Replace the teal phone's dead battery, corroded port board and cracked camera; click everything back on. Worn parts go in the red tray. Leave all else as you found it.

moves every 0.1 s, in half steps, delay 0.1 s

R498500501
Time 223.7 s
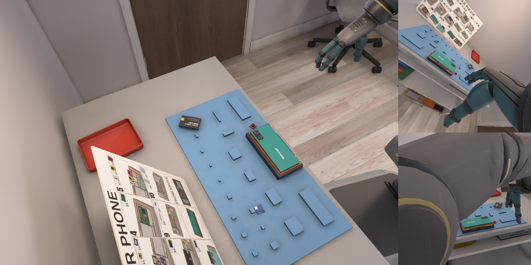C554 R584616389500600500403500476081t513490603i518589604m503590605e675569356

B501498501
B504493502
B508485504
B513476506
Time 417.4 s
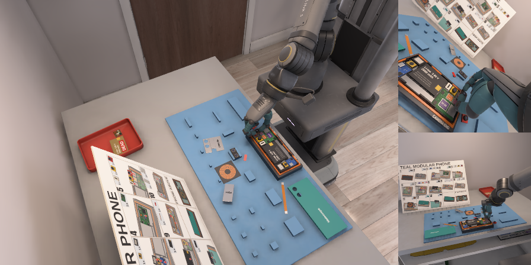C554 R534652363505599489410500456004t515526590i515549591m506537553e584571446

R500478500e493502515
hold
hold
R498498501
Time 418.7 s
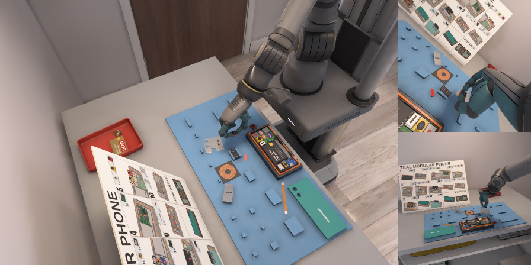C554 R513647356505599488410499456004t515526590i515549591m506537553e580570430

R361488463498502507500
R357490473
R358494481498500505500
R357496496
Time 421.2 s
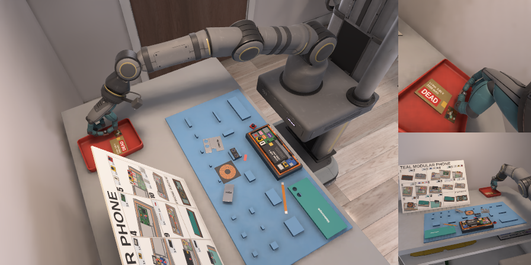C554 R428658368496599485410490457004t515526590i515549591m506537553e527616411

R496524501
R498516501
hold
R501504502
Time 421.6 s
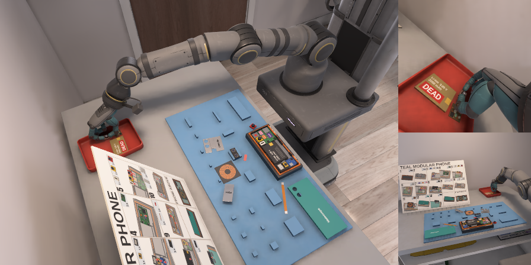C554 R427662368496599484410490457004t515526590i515549591m506537553e526617411

hold
hold
hold
hold
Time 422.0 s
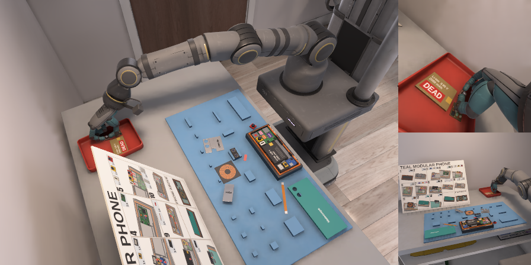C554 R427662368496599484410490457004t515526590i515549591m506537553e526617411

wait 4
R501498502t500504499i501497499
R501496502t499500500i500499500
R501494502t500499500i500501500
R500488500t500498500i499502500
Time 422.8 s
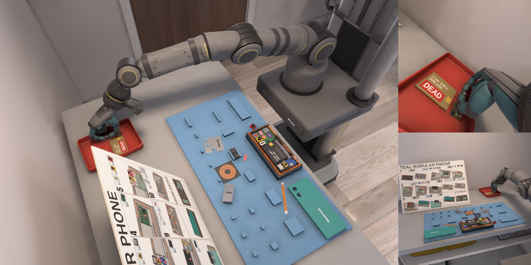C554 R427661368496599484410490457005t515526590i515550592m506537553e526616411

R500472500t500497500
R500456500500498500500t500499500i500503500m500500504
R503446501500486500500m500500505
R503456503500482500500t500501500i500502500m500500505e479556524
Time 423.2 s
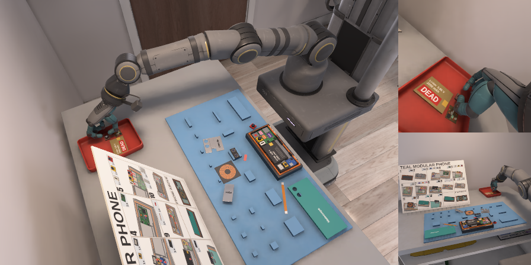C554 R427656368496599484411490456008t515524590i515553592m506537556e526617412

R503474503m500500505e482556521
R503488503500492500500
R503496501m500500503
hold
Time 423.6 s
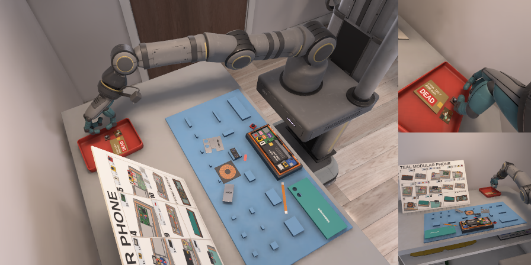C554 R428653368497599484414490450008t515525590i515554592m506537561e523624415

hold
R506490500e520440489
R520484502e536398481
R530476502
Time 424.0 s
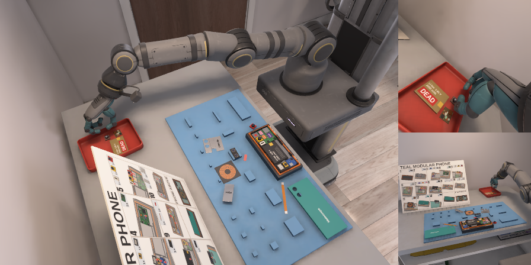C554 R429652368498599484414490450008t515525590i515554592m506537562e525617413

R537474504
R556476504
R582478506
R612484506
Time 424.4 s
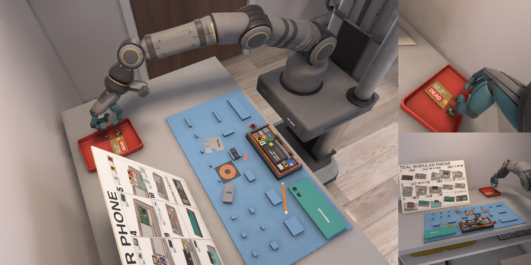C554 R437648368497599484414489450008t515525590i515554592m506537562e535599412

R634492507501498497500
R642498508502496495500
R646500507504492492500
R646502507506488492500
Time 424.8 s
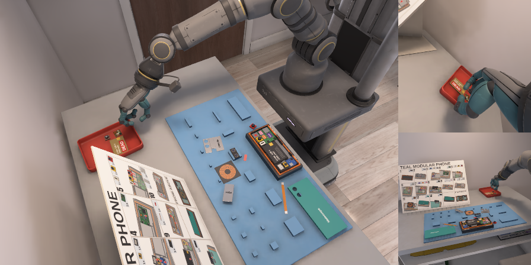C554 R459646370498599484415490449008t515525590i515554592m506537562e552581416

R644502508507486489500
R642502508507486489500
R642500508507486489500
R642500508507486489500
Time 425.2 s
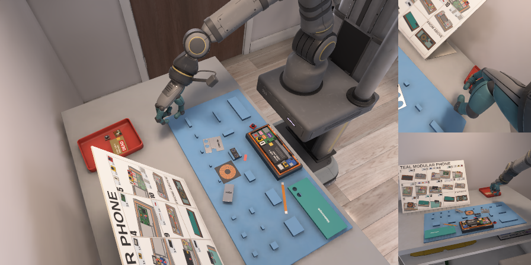C554 R482647371503599487419495442008t515525590i515554592m506537562e567573423

R642500508507486489500
R642502508507486489500
R644502506508486491500
R640502507508486491500
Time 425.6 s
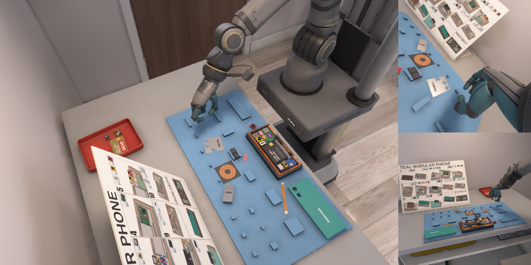C554 R506647373508599491423501436008t515525590i515554592m506537562e582570433

R635504506508486491500
R623512507508488491500
R608520505506490492500
R582530506506492492500
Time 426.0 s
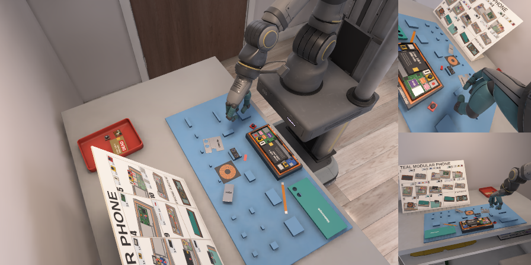C554 R528648374512599495428506431008t515525590i515554592m506537562e594571443

R552540503504494494500
R526536502
R511524501
hold
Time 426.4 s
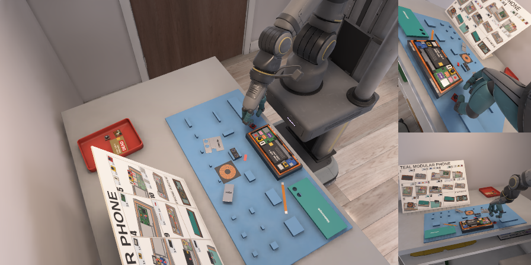C554 R535654374514599498430508429008t515525590i515554592m506537562e596571444

hold
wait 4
R496500499
R496500499500498500500
hold
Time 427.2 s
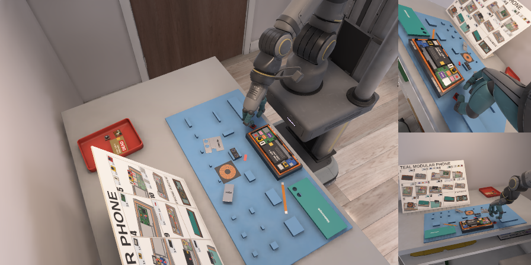C554 R535654374515599498430509429008t515525590i515554592m506537562e595571444

hold
hold
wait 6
R498512501
R498524501500502500500
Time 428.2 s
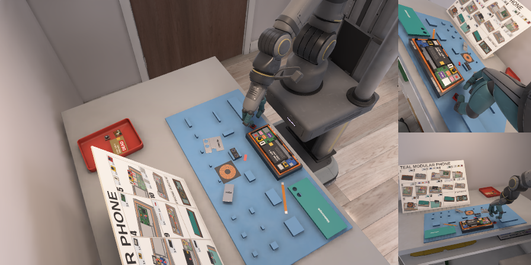C554 R534654374515599498431509429008t515525590i515554592m506537562e595571444

R498532501
R497532499
R497526499
R498522501
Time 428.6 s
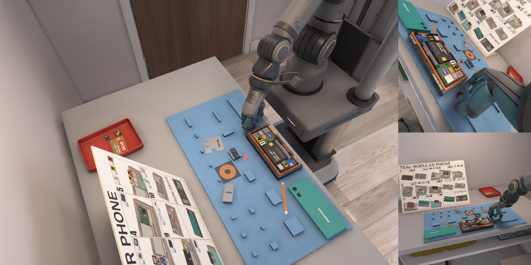C554 R534659374514599498430509429008t515525590i515554592m506537562e592570442

R498514501
R498510501
hold
hold
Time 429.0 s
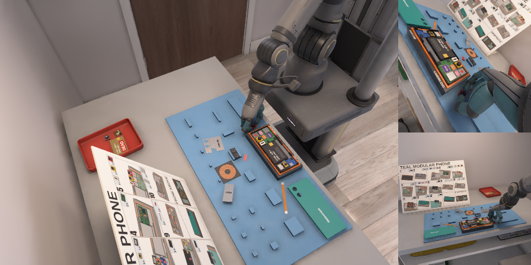C554 R534662374514599498430509429008t515525590i515554592m506537562e591570441

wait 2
Rt500505500i500495500
hold
Ri501495500
Rt500498499i500499499
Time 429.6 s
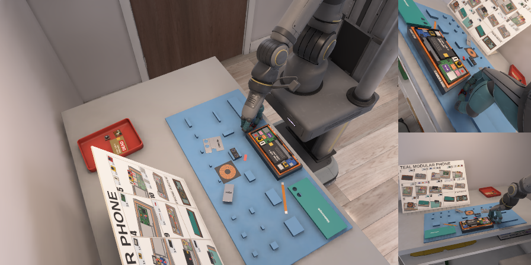C554 R534662374514599498430509429004t515527591i515551592m506537562e591570441

Rt500501498i500497498m500500499
Rt501504497i501495497m500500497
Rt501506497
Ri501494497m500500497
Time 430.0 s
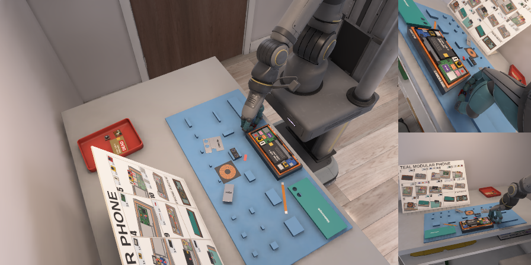C554 R534662374514599498430509429004t515526590i515550591m506537560e591570441

Rm500500497
hold
Rt500506498m500500497
hold
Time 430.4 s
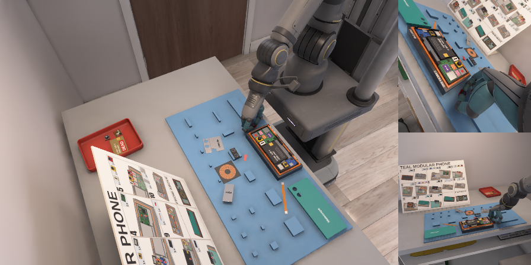C554 R534662374514599498430509429004t515526590i515550591m506537557e591570441

hold
R500496500t501507497m500500498
R500492500
R498488501
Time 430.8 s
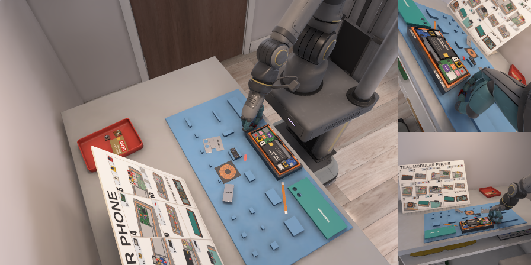C554 R534662374514599498430509429004t515526591i515550591m506537554e591570441

R498482501i501494498m500501499
R498476501
R498470501
R498468501
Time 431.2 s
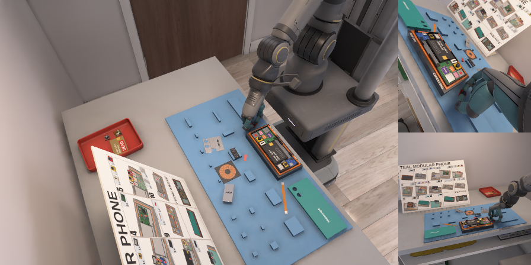C554 R534658374514599498430508429004t515527591i515550592m506538553e593571442

R498468501
R498476501
hold
hold
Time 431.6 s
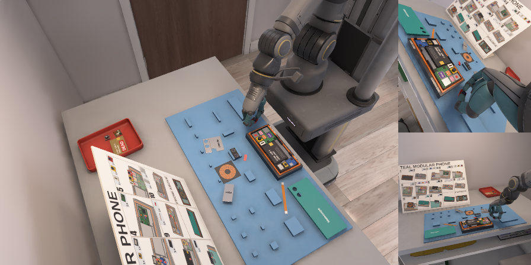C554 R534654374514599498430508429004t515527591i515550592m506538553e595571444

hold
hold
R496484499499486498500
R491468499499472498500
R477464500499460496500
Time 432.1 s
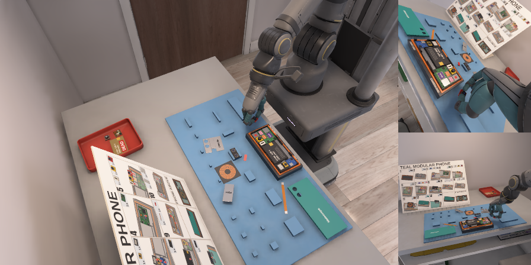C554 R534653374515599498432509427004t515527591i515550592m506538553e595571444

R462472500499456496500
R449488500499456496500
R445502500497456499500
R456520500497456499500
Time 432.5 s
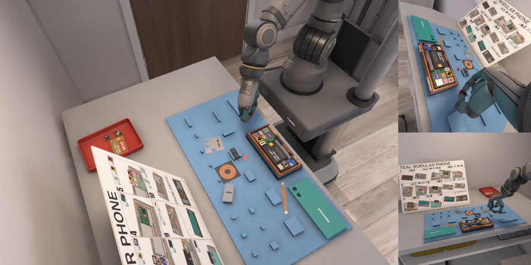C554 R528648374517599502452510413004t515527591i515550592m506538553e587570440

R468536500497454499500
R483548500497454499500
R491554499497458499500
R498550501498470501500
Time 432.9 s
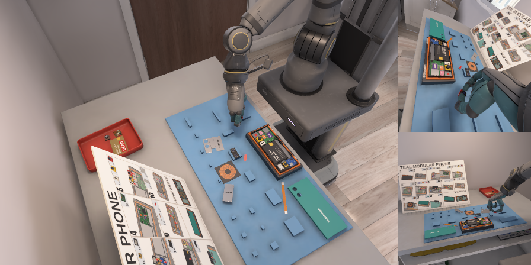C554 R524654374517598505476509403004t515527591i515550592m506538553e578570431

R498544501500482500500
R501530502
R498520501
hold
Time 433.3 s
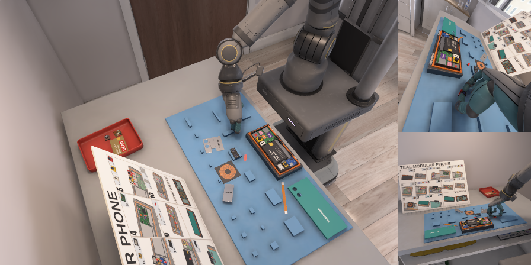C554 R523661374517598506487509401004t515527591i515550592m506538553e575571427

hold
R500502500
hold
hold
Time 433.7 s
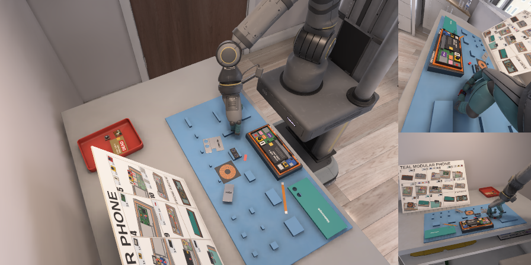C554 R523662374516598506487508401005t515526591i515550592m506538553e575571426

Rt500503499i500497499
R500500500t500501500i500500501
R500496500t500499500i500501500
R498492501500502500500t500498500i500502500
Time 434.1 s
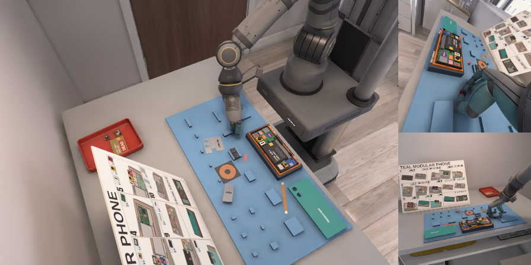C554 R523662374516598506487509401005t515526591i515550592m506538553e575571426

R498484501500508500500t500497500i500503500
R499478503498516501500t500499500i500504500m500499504
R499480503498528501500m500500505
R501484502498538501500m500500505
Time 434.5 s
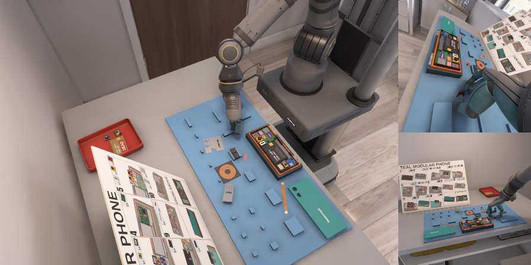C554 R523659374516598505481508402008t515524591i515553592m506537555e577570429

R498490501498544501500m499500505
R498492501499546503500m499499504
R499492503497548503500
R499492503499548503500m500500502
